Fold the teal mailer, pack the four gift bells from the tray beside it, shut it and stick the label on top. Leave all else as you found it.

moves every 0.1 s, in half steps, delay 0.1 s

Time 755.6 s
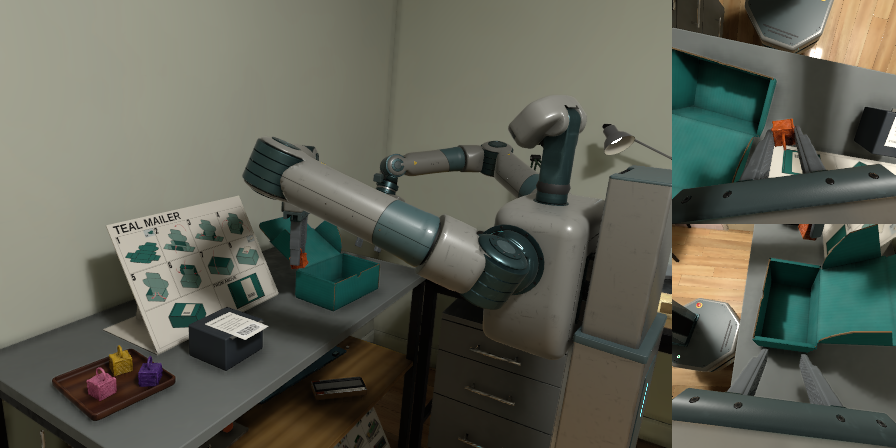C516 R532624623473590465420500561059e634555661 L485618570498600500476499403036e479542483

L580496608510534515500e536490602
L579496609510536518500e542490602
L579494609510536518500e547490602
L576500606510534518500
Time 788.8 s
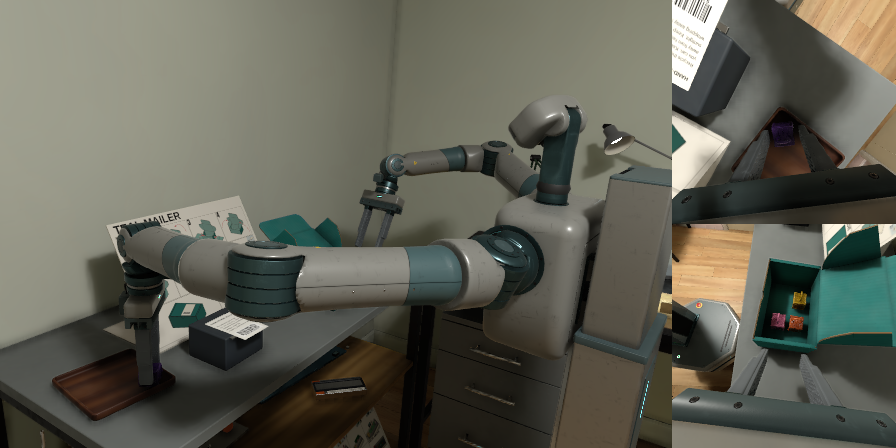C516 R532624623474590466420500561059e634556661 L420644470500600500514500401053e484569414

hold
hold
hold
hold
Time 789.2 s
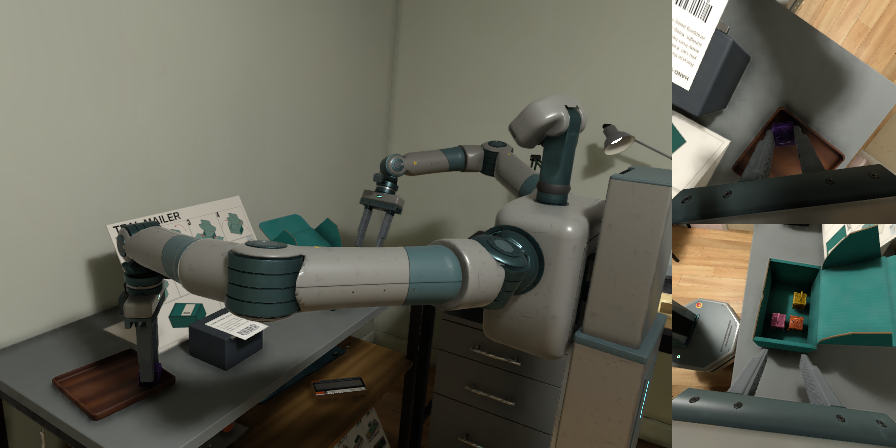C516 R532624623474590466420500561059e634556661 L420644470500600500514500401035e484569414

L503496500500500500496
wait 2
L503482500500500500504
L503464500
L503430500e502476504
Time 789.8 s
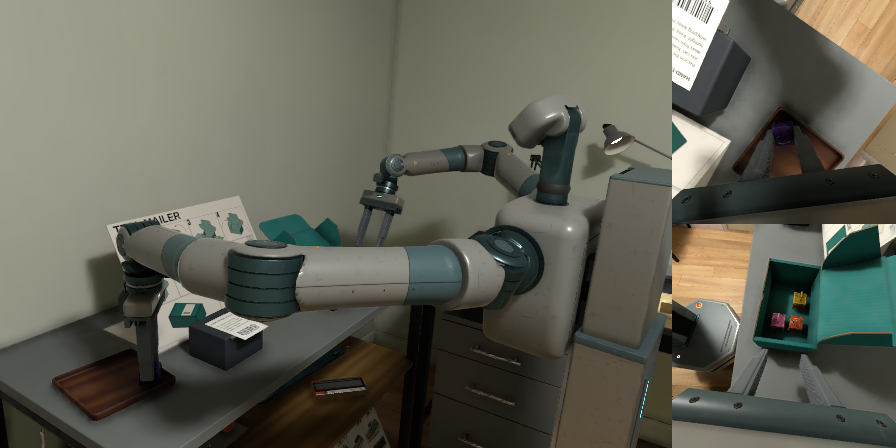C516 R532624623474590466420500561059e634556661 L420643470501600500514500401034e484569414

L504402501e502466507
L510382510500502500500e502454513
L522380523500504500500e499454518
L544410552499510501500e495464523
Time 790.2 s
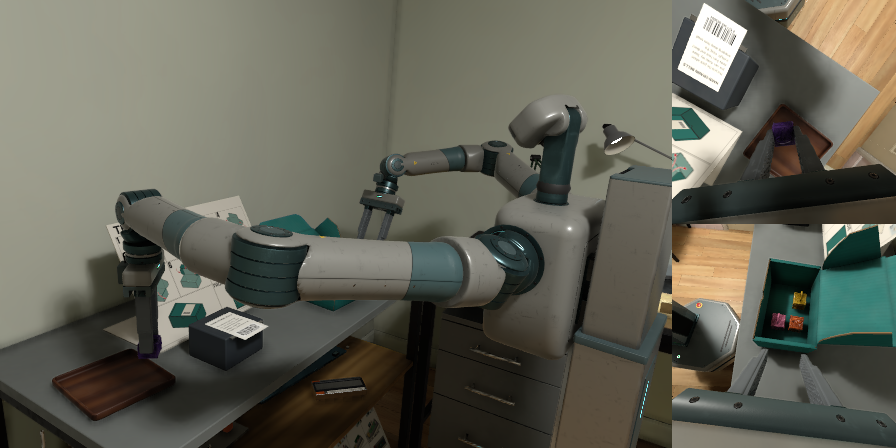C516 R532624622474590466420500560059e634555661 L421627471500600501513501401034e485564414

L568448580499516501500e491474527
L582480599499520499500
L588494607500522497500
L590498606501522499500
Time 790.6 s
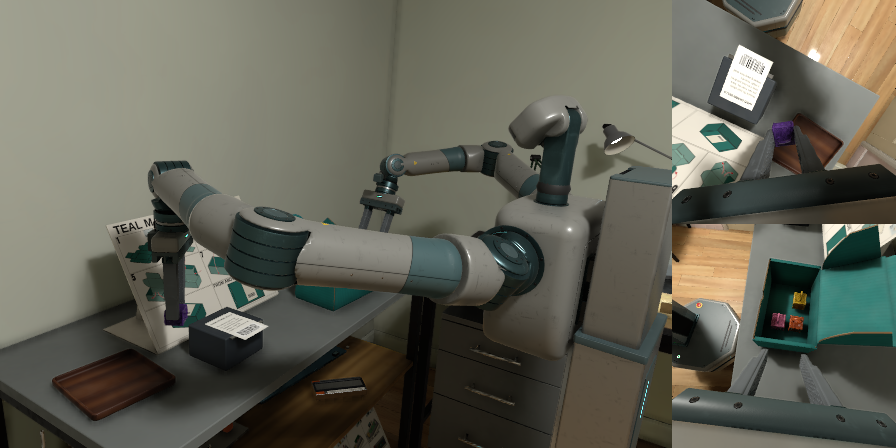C516 R532624623474590466420500561059e634556661 L432618485500600499504499400034e484559417

L591498607501522499500
L590496606501522499500e483476553
L590496609501522499500e482472563
L588496607501520499500e483470571
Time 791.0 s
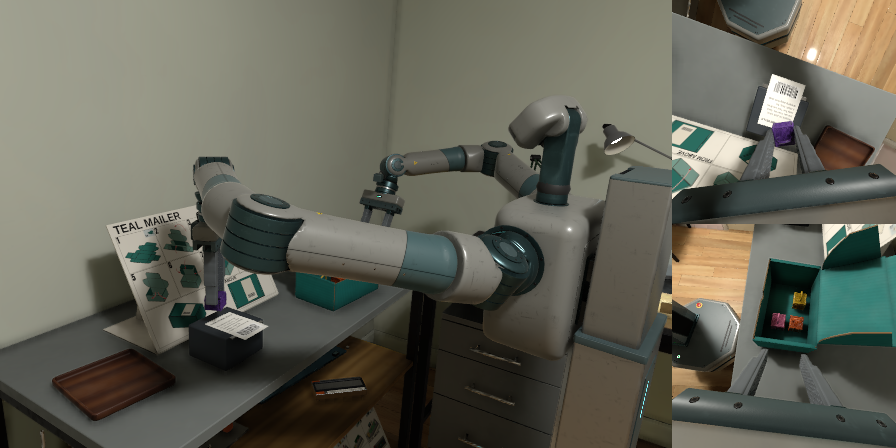C516 R532624623474590466420500561059e634556661 L447618504500600499490499400034e481556425

L588498607501520499500e483474577
L590498606501522499500e483474585
L590496606501522499500e485476590
L590496606501522499500e488476595
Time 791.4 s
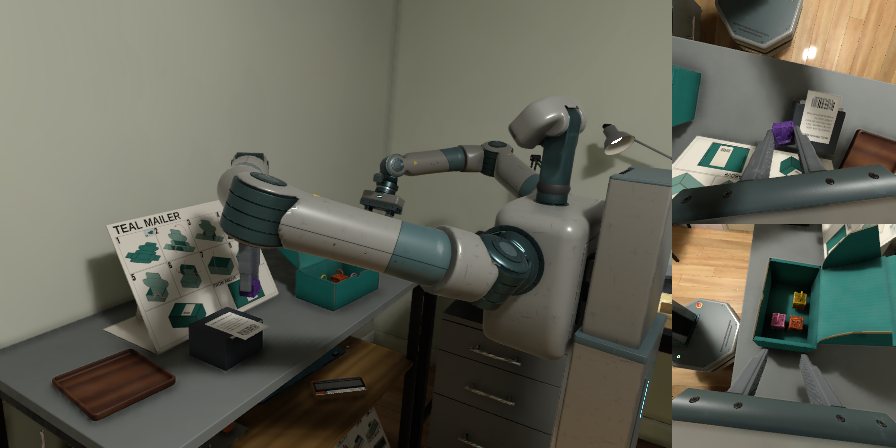C516 R532624623474590466420500561059e634556661 L462617523500600499478499403034e478551437

L587498606501522499500e491478601
L587498606500522500500e494480606
L588498607501522501500e498480610
L590496606501520501500e504482613
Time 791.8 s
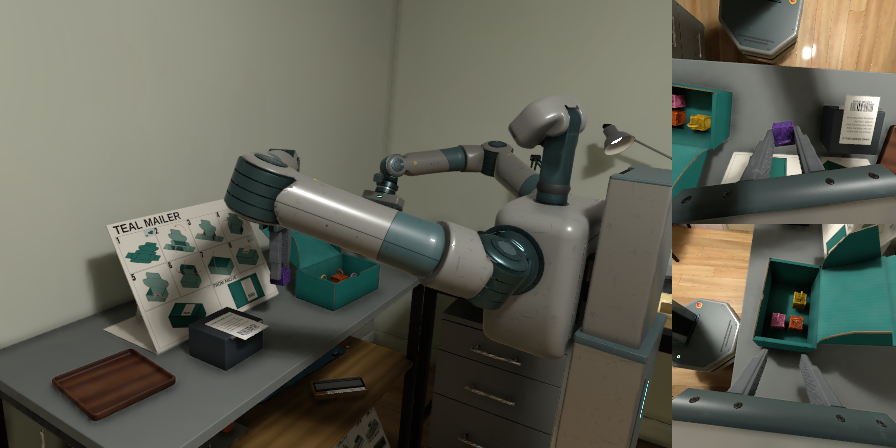C516 R532624623474590466420500561059e634556661 L477617542500600499465499406034e477546455

L588496605501520499500e509484616
L588496605501520499500e514488617
L587496606501522499500e519490620
L588498605503522500500e525492619
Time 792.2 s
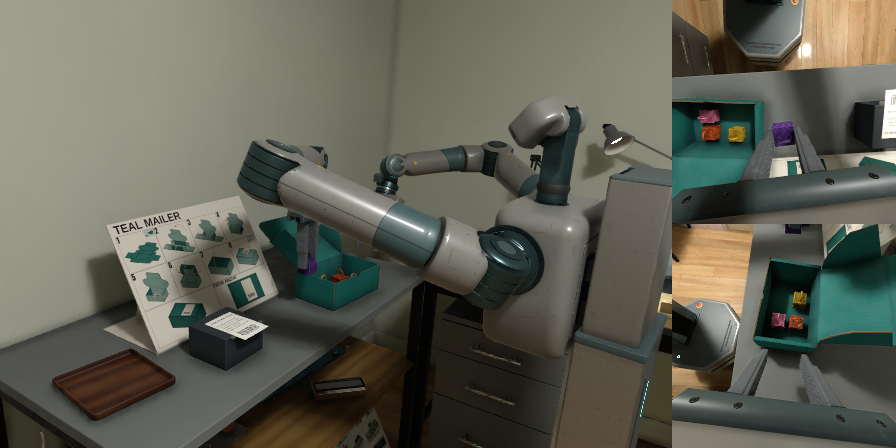C516 R532624623473590465420500561059e634556661 L492617561500600499453499412034e478542475

L587502603503522500500e531496619
L579522594501520499500
L568548580500516500500
L543586551500510500500
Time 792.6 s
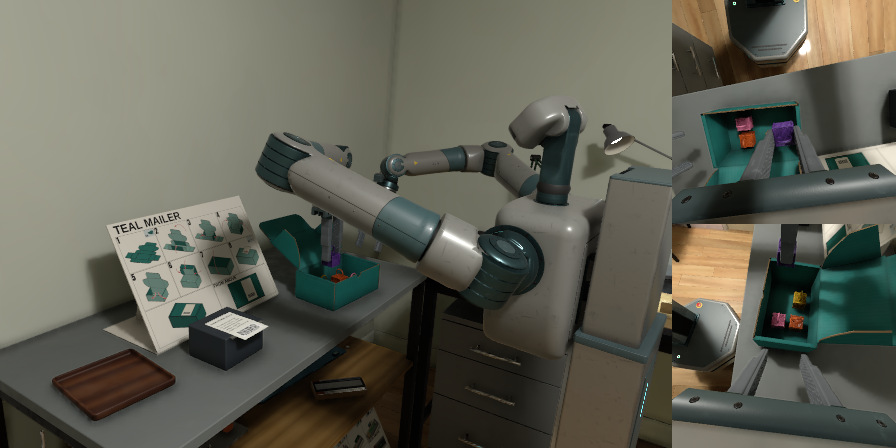C516 R532624623473590465420500561059e634556661 L507619579500600499442500418034e483541496

L519610523
L506608503e487562520
L501588496503500500500e489548512
L501564496e493532507
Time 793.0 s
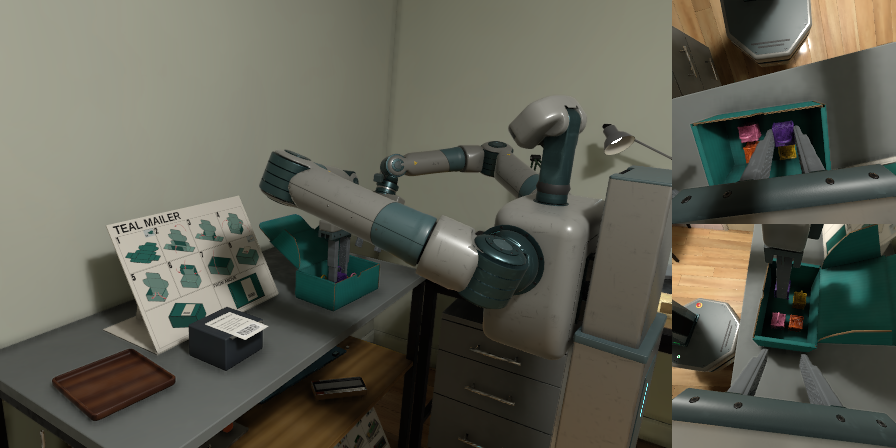C516 R532624623473590465420500561059e634556661 L510637584500600499440500420034e483550506

L500546497
L500526497
hold
hold
